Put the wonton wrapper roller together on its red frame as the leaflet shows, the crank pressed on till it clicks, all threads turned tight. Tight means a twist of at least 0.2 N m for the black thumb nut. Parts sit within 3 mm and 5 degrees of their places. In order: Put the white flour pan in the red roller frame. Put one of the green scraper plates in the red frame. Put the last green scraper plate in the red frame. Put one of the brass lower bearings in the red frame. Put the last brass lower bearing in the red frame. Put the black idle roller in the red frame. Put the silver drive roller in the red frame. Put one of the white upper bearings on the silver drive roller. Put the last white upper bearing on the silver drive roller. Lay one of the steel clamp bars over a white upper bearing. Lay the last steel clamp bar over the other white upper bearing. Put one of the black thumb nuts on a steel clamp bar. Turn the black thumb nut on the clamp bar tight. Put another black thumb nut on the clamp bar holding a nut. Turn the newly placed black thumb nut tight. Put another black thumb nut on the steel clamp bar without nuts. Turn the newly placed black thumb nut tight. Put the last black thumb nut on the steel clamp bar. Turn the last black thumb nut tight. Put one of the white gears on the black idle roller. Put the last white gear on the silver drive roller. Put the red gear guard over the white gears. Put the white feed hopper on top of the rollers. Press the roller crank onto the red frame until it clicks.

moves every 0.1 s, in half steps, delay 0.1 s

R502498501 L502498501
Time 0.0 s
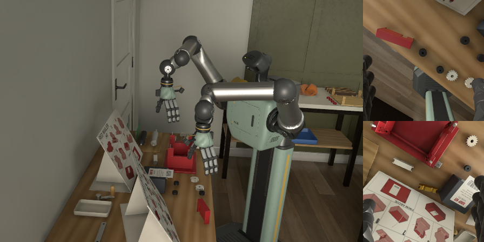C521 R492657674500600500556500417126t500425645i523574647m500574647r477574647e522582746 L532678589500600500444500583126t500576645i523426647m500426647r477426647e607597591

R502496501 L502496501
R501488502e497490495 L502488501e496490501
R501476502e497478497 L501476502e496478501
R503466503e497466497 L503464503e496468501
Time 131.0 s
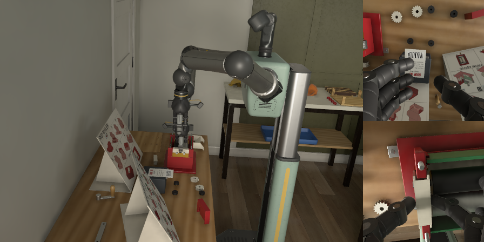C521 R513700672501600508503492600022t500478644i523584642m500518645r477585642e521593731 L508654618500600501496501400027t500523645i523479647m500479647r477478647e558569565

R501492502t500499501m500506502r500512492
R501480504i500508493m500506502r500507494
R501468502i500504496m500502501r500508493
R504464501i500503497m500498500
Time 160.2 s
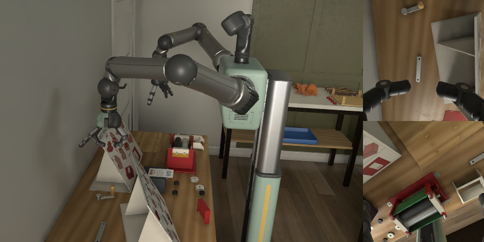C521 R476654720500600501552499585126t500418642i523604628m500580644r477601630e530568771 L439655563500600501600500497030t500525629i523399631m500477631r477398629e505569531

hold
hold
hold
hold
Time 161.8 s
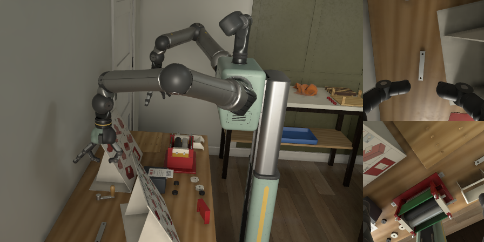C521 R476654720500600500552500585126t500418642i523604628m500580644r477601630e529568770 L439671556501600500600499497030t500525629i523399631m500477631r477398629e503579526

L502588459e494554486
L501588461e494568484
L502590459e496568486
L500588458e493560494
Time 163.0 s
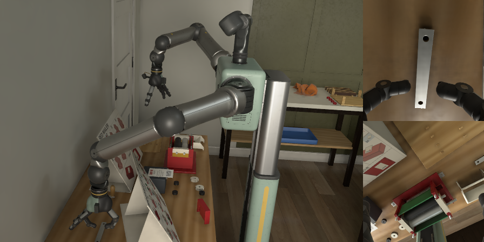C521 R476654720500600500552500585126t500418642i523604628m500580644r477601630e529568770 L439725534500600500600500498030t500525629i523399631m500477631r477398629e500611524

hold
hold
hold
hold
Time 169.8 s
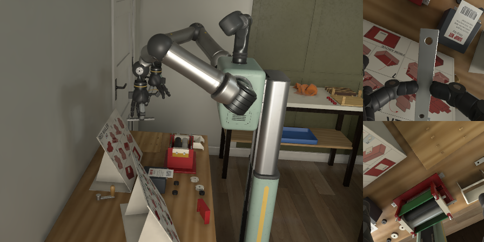C521 R475654720500600500552500585126t500418642i523604628m500580644r477602630e528568769 L464656656500600498526498404013t500517629i523422645m500486631r477422645e488562593

L519540577502520501500
L513570548502520501500
L505594518502520501500
L502600501502520501500
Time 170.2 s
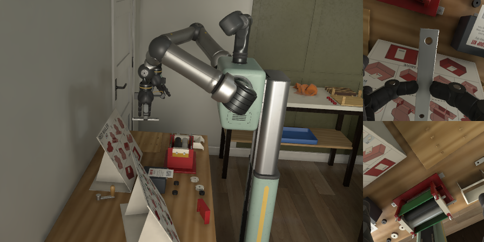C521 R476654721500600500552500585126t500418642i523604628m500580644r477602630e528568769 L467668671500600498511498401013t500517629i523422645m500486631r477422645e486571605

L503590497500518500500
L503572497500514500500
L502546499502510501500
L505522497
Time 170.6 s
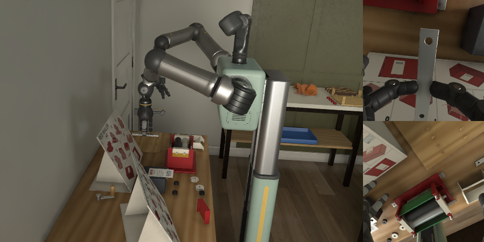C521 R475654720500600500552500585126t500418642i523604628m500580644r477602630e528568769 L467687671500600498498498400013t500517629i523422645m500486631r477422645e484581608

hold
hold
hold
hold
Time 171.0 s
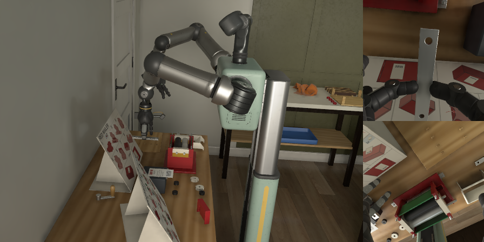C521 R476654720500600500552500585126t500418642i523604628m500580644r477602630e528568769 L467688671500600498497498400013t500517629i523422645m500486631r477422645e483582607

hold
L501496496
hold
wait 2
B499499500
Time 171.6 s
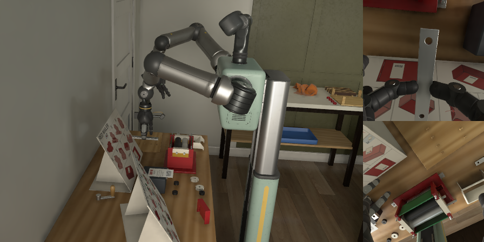C521 R476654720500600500552500585126t500418642i523604628m500580644r477602630e528568769 L467688671500600498497498400013t500517629i523422645m500486631r477422645e483581607

B494493500
B485484500
B477474500
B470467500
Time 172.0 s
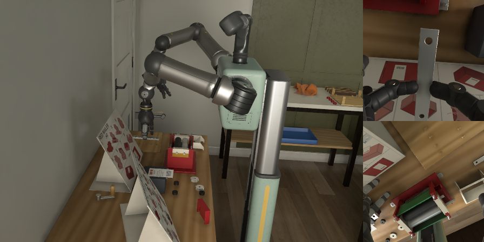C521 R479654724500600501552499585126t500418642i523604628m500580644r477602630e534568776 L470688674500600499497499400013t500517629i523422645m500486631r477422645e489581613

B464460500
B460456500
B459455499
B458455499
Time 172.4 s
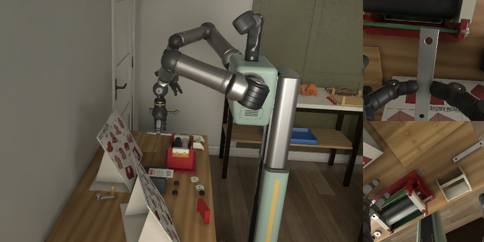C521 R497654743500600500552500585126t500418642i523604628m500580644r477602630e552568794 L488688693500600498497498400013t500517629i523422645m500486631r477422645e507581632

L498500493500500500500 B459456500
B463459500
B468464500
B474471500
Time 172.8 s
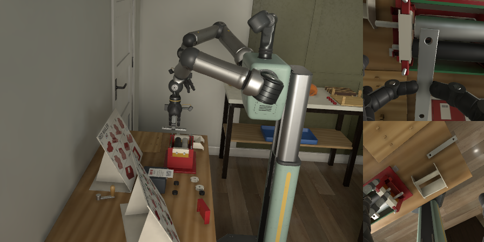C521 R515654761500600500552500585126t500418642i523604628m500580644r477602630e569568811 L506688711500600498497498400013t500517629i523422645m500486631r477422645e524581649

B481479500
B490489500
hold
hold
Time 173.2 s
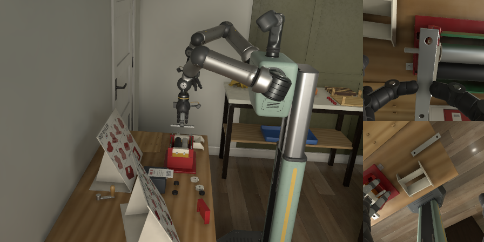C521 R522654768500600500552500585126t500418642i523604628m500580644r477602630e574568817 L513688719500600498497498400013t500517629i523422645m500486631r477422645e529582655

hold
hold
hold
hold
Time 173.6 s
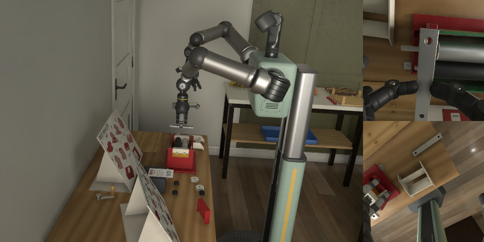C521 R521654767500600501552500585126t500418642i523604628m500580644r477602630e575568817 L512688718500600498497498400013t500517629i523422645m500486631r477422645e529581655

hold
hold
hold
hold
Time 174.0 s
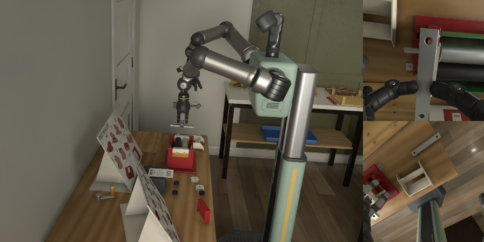C521 R522654768500600500552500585126t500418642i523604628m500580644r477602630e574568817 L513688718500600498497498400013t500517629i523422645m500486631r477422645e529581655

L506502500
L508508502
L506516502
L502520499
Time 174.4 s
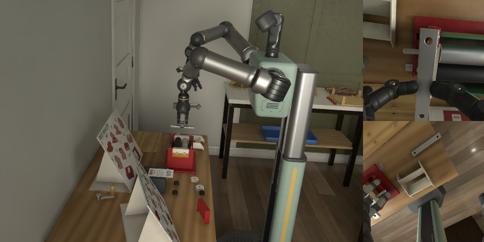C521 R522654768500600500552500585126t500418642i523604628m500580644r477602630e575568817 L513690719500600498497498400013t500517629i523422645m500486631r477422645e529583656

L501512498
hold
L503498497
hold
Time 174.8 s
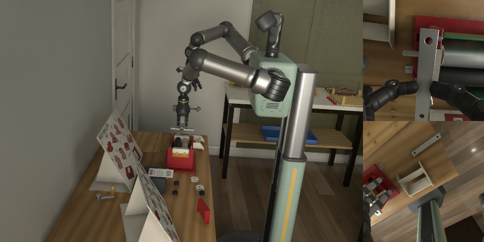C521 R522654768500600500552500585126t500418642i523604628m500580644r477602630e575568817 L513692719500600498497498400013t500517629i523422645m500486631r477422645e529584656

L503498497
L502502488498500499500
L503506478496500499500
L502510480496500499500
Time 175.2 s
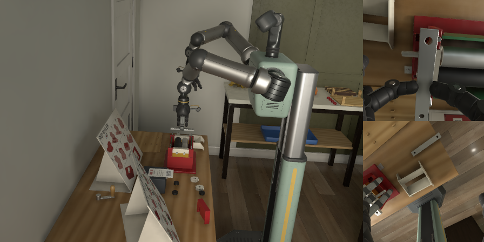C521 R522654768500600500552500585126t500418642i523604628m500580644r477602630e575568817 L513693717500600497497497400013t500517629i523422645m500486631r477422645e529585655

L500510485496500499500
L500510492
L503506497
L502502499
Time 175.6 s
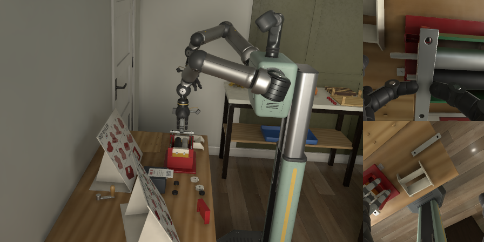C521 R522654768500600500552500585126t500418642i523604628m500580644r477602630e575568817 L513696715501600495497495400013t500517629i523422645m500486631r477422645e528586656

hold
hold
hold
L503506497
L503516497
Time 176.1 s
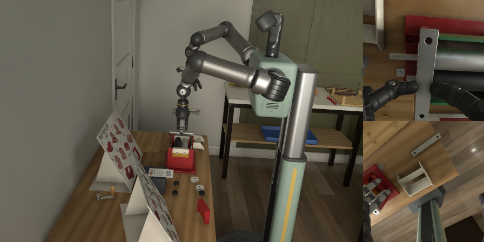C521 R522654768500600500552500585126t500418642i523604628m500580644r477602630e575568817 L513696715501600495497495400013t500517629i523422645m500486631r477422645e528587656

L502516499
L502508499
L502502499
L503500497
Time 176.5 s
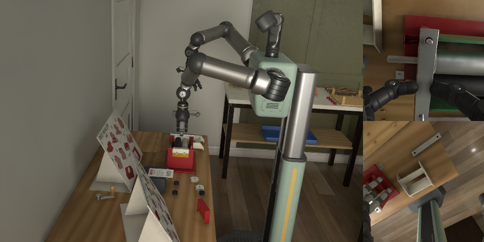C521 R522654768500600500552500585126t500418642i523604628m500580644r477602630e575568817 L513700715501600495497495400013t500517629i523422645m500486631r477422645e528589656

hold
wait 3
Lt500496498m500506497
Lt500500501m500501500
Lt500501500m500499500
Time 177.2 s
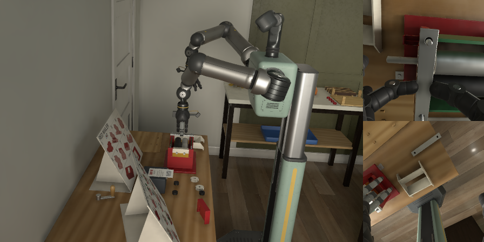C521 R522654768500600500552500585126t500418642i523604628m500580644r477602630e575568817 L513700715501600495497495400013t500517629i523422645m500486631r477422645e528589656

Lt500501500
Lt500502500m500498500
Lt500502500
Lt500506500i500498499m500495500r500498499
Li500487493m500494500r500487493
